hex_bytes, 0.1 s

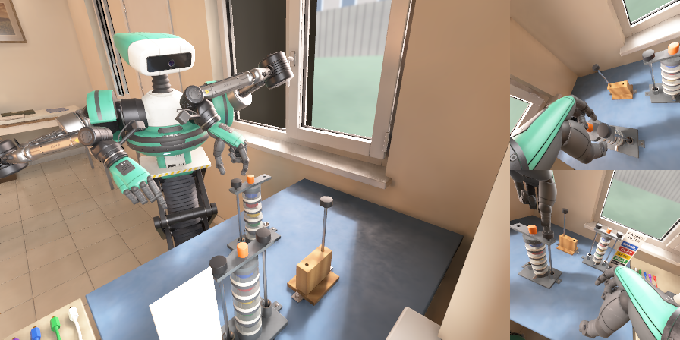R -288 349 615, 25 94 22, 68 -1 -74, 49, tips 15 3 124, 15 90 125, 6 44 75, -10 40 66, -22 39 59. L -75 294 662, -2 100 0, -98 -2 18, 27, tips 15 -17 124, 15 -76 125, 6 -44 74, -10 -40 66, -21 -39 60. Base. Camera 583, -2 41 91, 100 5 0

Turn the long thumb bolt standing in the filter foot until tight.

8008008008008008007E4800800800800800800800800800800800800800800800800800800800800800B63800800800800800800800800800800800800800800800800800800
